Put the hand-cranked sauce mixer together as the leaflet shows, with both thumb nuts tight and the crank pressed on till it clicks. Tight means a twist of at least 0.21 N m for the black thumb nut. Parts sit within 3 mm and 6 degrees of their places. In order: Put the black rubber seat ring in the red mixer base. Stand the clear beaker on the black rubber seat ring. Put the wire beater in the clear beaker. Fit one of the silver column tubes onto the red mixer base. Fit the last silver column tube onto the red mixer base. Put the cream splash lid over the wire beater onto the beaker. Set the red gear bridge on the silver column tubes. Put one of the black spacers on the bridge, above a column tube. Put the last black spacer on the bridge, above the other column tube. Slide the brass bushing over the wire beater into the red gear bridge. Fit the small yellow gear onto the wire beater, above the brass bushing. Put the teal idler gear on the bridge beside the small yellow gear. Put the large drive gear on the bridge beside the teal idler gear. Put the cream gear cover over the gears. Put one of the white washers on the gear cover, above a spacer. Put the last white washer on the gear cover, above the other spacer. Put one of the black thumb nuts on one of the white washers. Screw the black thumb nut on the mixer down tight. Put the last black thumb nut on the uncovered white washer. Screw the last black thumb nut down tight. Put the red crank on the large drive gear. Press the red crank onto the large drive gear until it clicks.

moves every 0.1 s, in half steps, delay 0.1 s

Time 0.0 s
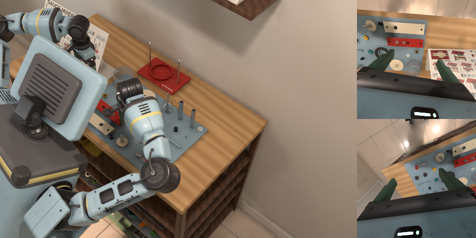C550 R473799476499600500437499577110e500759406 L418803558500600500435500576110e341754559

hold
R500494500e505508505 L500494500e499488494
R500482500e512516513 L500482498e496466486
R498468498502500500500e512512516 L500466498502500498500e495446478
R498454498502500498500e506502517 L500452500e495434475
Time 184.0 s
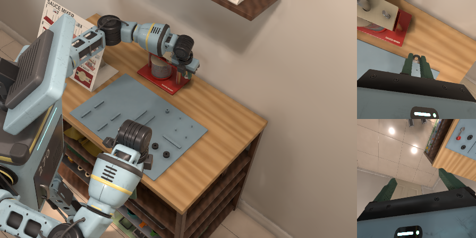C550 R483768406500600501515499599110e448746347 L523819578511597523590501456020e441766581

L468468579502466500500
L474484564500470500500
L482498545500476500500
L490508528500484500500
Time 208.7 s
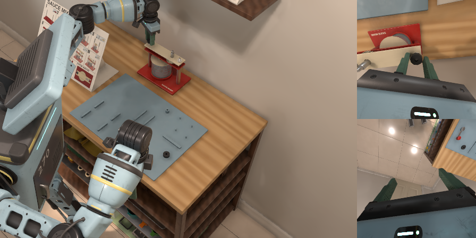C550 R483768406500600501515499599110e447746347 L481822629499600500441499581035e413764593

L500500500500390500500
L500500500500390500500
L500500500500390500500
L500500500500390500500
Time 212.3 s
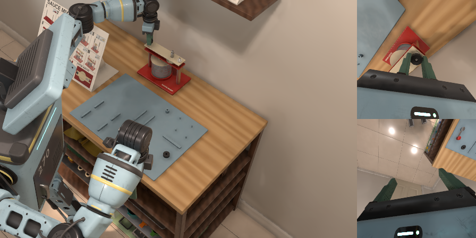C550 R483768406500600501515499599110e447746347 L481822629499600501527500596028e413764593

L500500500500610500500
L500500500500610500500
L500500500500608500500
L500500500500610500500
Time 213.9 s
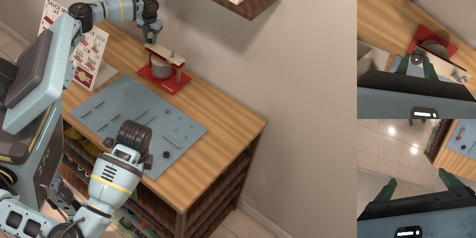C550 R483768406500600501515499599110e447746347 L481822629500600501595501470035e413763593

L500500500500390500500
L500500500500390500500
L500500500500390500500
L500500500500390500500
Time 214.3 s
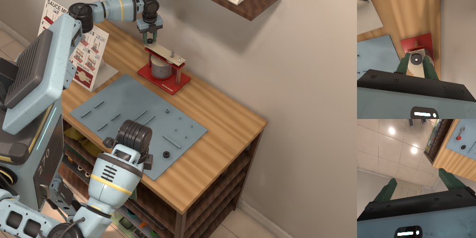C550 R483768406500600501515499599110e447746347 L481822629499600501586500550035e413763593

L500500500500390500500
L500500500500390498500
L500500500500390498500
L500500500498390500500
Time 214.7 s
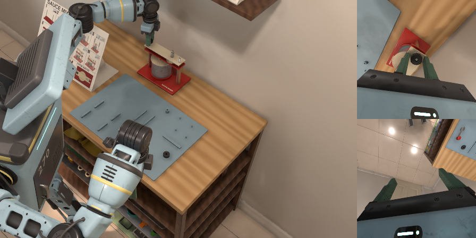C550 R483768406500600501515499599110e447746347 L481822629499600501520499598035e413763593

L500500500498390500500
L500500500500392500500
L500500500500392500500
L500500500500390500500
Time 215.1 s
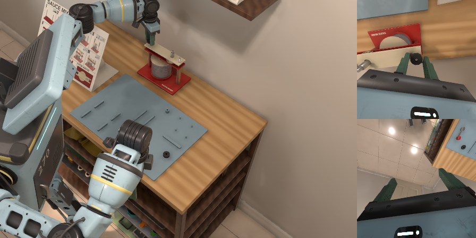C550 R483768406500600501515499599110e447746347 L481822629499600500441499581035e413764593

L500500500500390500500
L500500500500390500500
L500500500500390500500
L500500500500390500500
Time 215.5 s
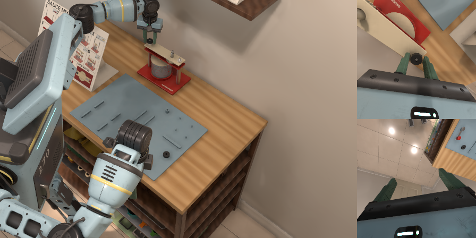C550 R483768406500600501515499599110e447746347 L481822629499600500401499510035e413764593

L500500500500390500500
L500500500500390498500
L500500500500390498500
L500500500500392500500
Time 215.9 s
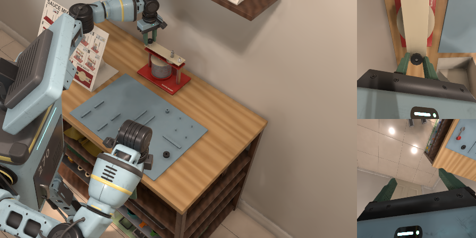C550 R483768406500600501515499599110e447746347 L481822629499600500426500433035e413764593

L500500500500392500500
L500500500500398500500
L500500500500436500500
L500500500500478500500
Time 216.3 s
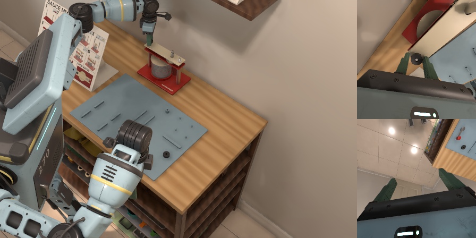C550 R483768406500600501515499599110e447746347 L481822629500600500493500400035e413763593

L500500500
L500500500500500500484
hold
hold
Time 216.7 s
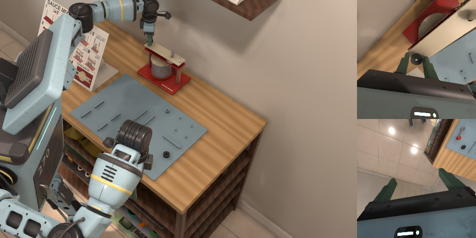C550 R483768406500600501515499599110e447746347 L481822629500600500497500400029e413763593

hold
L500500500500508500500
L500500500500548500500
L500500500500588500500
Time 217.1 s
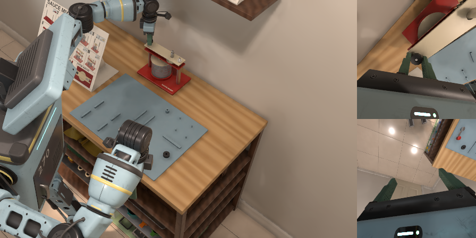C550 R483768406500600501515499599110e447746347 L481822629500600500490500400028e413763593

L500500500500606500500
L500500500500610500500
L500500500500610500500
L500500500502610500500
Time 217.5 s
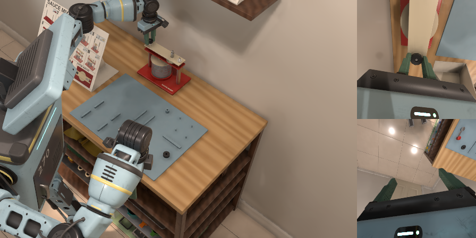C550 R483768406500600501515499599110e447746347 L481822629499600500422499438028e413764593

L500500500502610500500
L500500500500610500500
L500500500500610500500
L500500500500610500500
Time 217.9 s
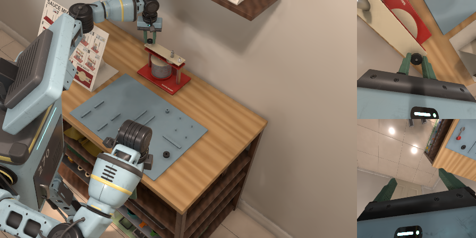C550 R483768406500600501515499599110e447746347 L481822629499600500404499527028e413763593

L500500500500608500500
L500500500500610500500
L500500500500610500500
L500500500500610500500
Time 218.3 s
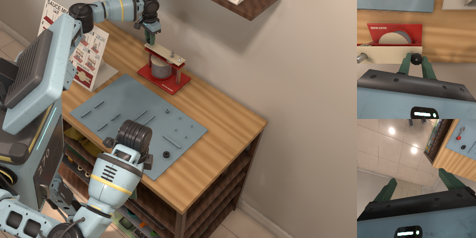C550 R483768406500600501515499599110e447746347 L481822629499600500455499589028e413763593

L500500500500610500500
L500500500502610500500
L500500500502610500500
L500500500502610500500
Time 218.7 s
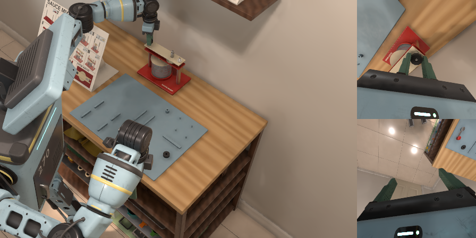C550 R483768406500600501515499599110e447746347 L481822629499600500527500596028e413763593

L500500500502610500500
L500500500502610500500
L500500500500610500500
L500500500500610500500
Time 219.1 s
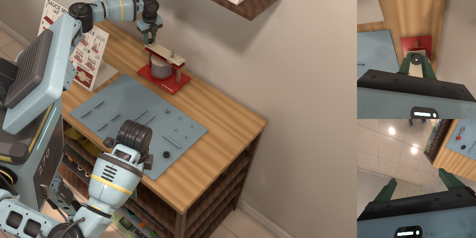C550 R483768406500600501515499599110e447746347 L481822629499600501589500545028e413763593

L500500500500610500500
L500500500500610500500
L500500500502608500500
L500500500502602500500
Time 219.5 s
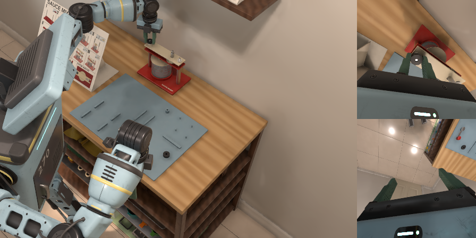C550 R483768406500600501515499599110e447746347 L481822629499600500593501464028e413763593

L500500500500564500500
hold
hold
L500500500500500500500
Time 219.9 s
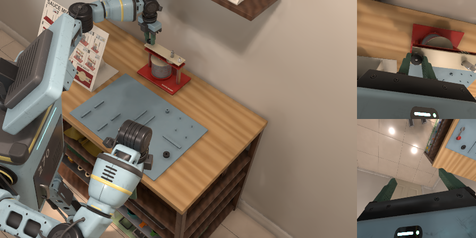C550 R483768406500600501515499599110e447746347 L481822629500600500573500431028e413763593

L500500500500494500510
L500500500500454500507
L500500500500412500500
L500500500500394500500
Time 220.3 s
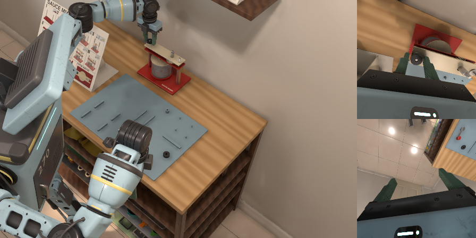C550 R483768406500600501515499599110e447746347 L481822629500600501587501451035e413763593

L500500500500390500500
L500500500500390500500
L500500500500390500500
L500500500500390500500
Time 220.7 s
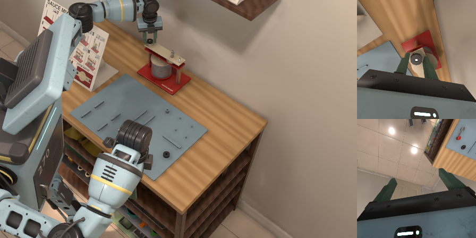C550 R483768406500600501515499599110e447746347 L481822629499600501595500532035e413763593

L500500500500390500500
L500500500500390500500
L500500500500390500500
L500500500500392500500
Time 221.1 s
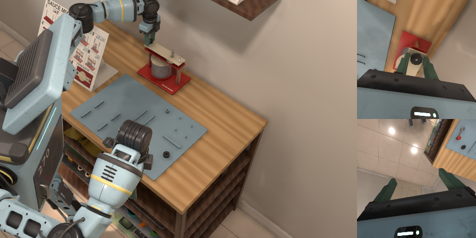C550 R483768406500600501515499599110e447746347 L481822629499600501540500592035e413763593

L500500500500392498500
L500500500500390498500
L498500500500390500500
L500500500498390500500
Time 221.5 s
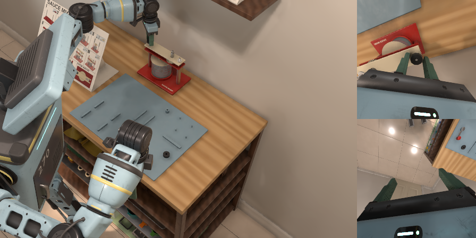C550 R483768406500600501515499599110e447746347 L481822629499600501450499586035e413763593

L500500500500390500500
L500500500500390500500
L500500500500390500500
L500500500500390500500
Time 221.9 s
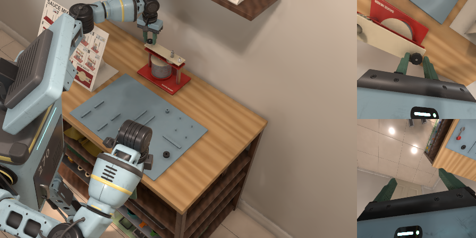C550 R483768406500600501515499599110e447746347 L481822629499600500405499531035e413764593

L500500500500390498500
L500500500500392498500
L500500500500390500500
L502500500500390500500
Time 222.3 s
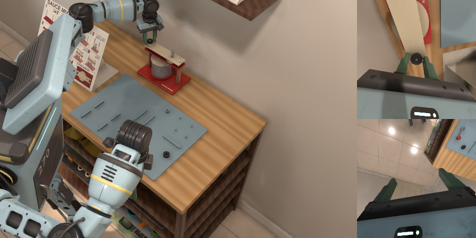C550 R483768406500600501515499599110e447746347 L481822629499600500414499450035e413763593

L500500500500392500500
L500500500500390500500
L500500500500398500500
L500500500500436500500
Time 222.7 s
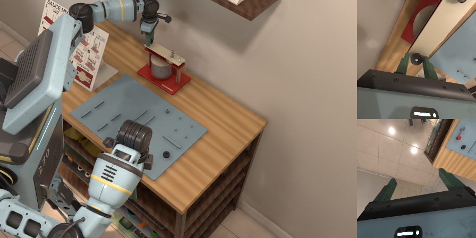C550 R483768406500600501515499599110e447746347 L481822629499600500479500402035e413763593

hold
hold
L500500500500500500484
hold
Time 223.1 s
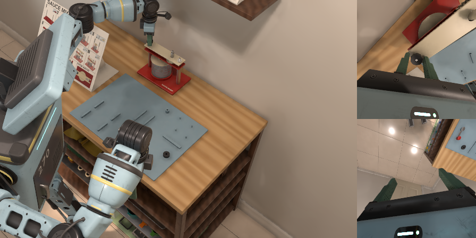C550 R483768406500600501515499599110e447746347 L481822629499600500497500400035e413763593

hold
hold
L500500500500508500500
L500500500500546500500
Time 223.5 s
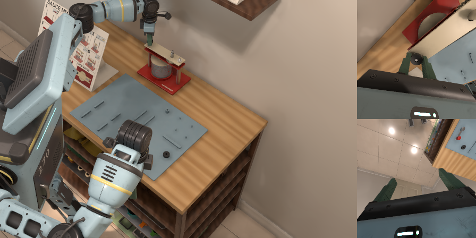C550 R483768406500600501515499599110e447746347 L481822629499600500495500400029e413763593

L500500500500588500500
L500500500500606500500
L500500500500608500500
L500500500500610500500
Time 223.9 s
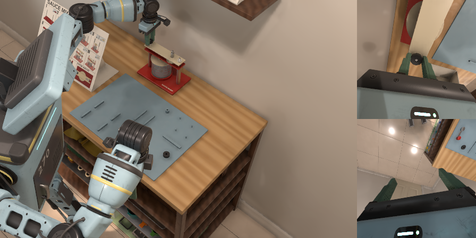C550 R483768406500600501515499599110e447746347 L481822629499600500437499422029e413764593

L500500500500610500500
L500500500500610500500
L500500500500610500500
L500500500500608500500
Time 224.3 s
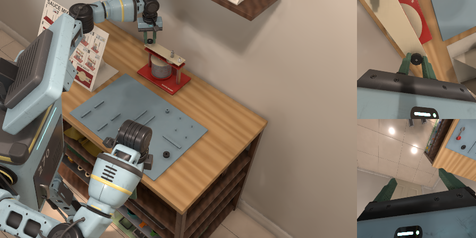C550 R483768406500600501515499599110e447746347 L481822629499600500400499495029e413764593

L500500500500608500500
L500500500500610500500
L500500500500610500500
L500500500500610500500
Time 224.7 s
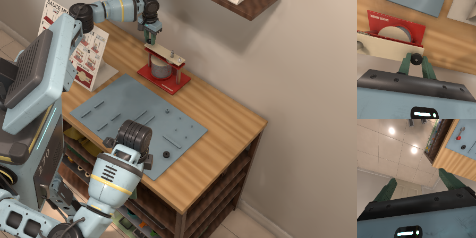C550 R483768406500600501515499599110e447746347 L481823629499600500437499577029e413763593

L500500500500610500500
L500500500500610500500
L500500500500608500500
L500500500500608500500
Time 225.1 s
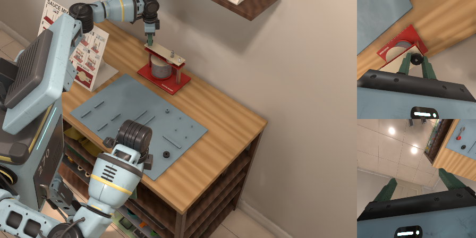C550 R483768406500600501515499599110e447746347 L481823629499600500504500600029e413763593

L500500500500610500500
L500500500500610500500
L500500500500608500500
L500500500500608500500
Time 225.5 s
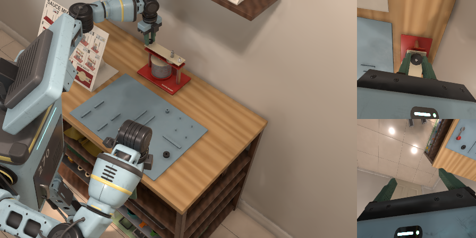C550 R483768406500600501515499599110e447746347 L481823629499600500583501556029e413763593

L500500500502610500500
L500500500502610500500
L500500500500608500500
L500500500500610500500
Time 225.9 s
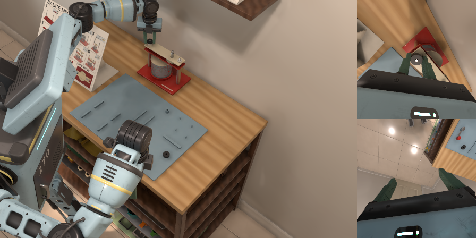C550 R483768406500600501515499599110e447746347 L481823629499600501599501487029e413762593

L500500500500604500500
L500500500500564500500
L500500500500524500500
hold
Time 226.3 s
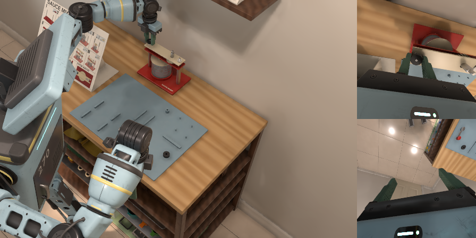C550 R483768406500600501515499599110e447746347 L481823629500600500576501435029e413763593

hold
L500500500500502500510
L500500500500502500507
hold
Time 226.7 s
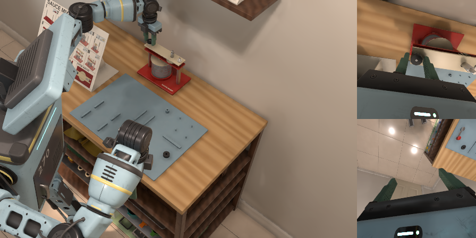C550 R483768406500600501515499599110e447746347 L481823629500600500575501434039e413763593

hold
hold
hold
L500500500500500500483
hold
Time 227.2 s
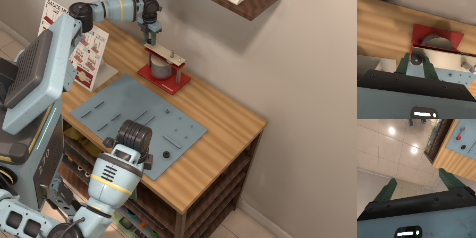C550 R483768406500600501515499599110e447746347 L481823629500600500575501433030e413763593

hold
hold
L500500500500514500500
L500500500500538500500
L500500500500542500500
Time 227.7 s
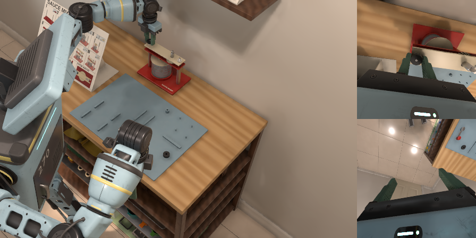C550 R483768406500600501515499599110e447746347 L481823629500600500572501431029e413763593

L500500500500524500500
hold
hold
L500500500500502500510
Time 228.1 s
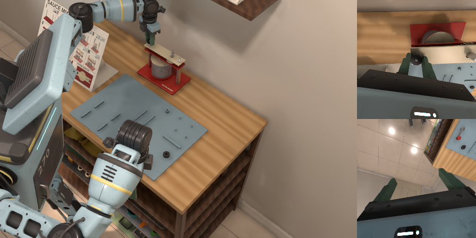C550 R483768406500600501515499599110e447746347 L481823629500600500558500419029e413763593

L500500500500502500507
hold
hold
hold
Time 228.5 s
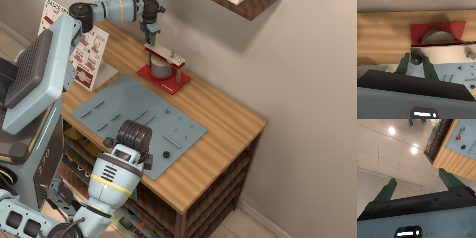C550 R483768406500600501515499599110e447746347 L481823629500600500557500418036e413763593

hold
L500472500
L501444494500498500506
L504432467500494500500
L510440438500490500500
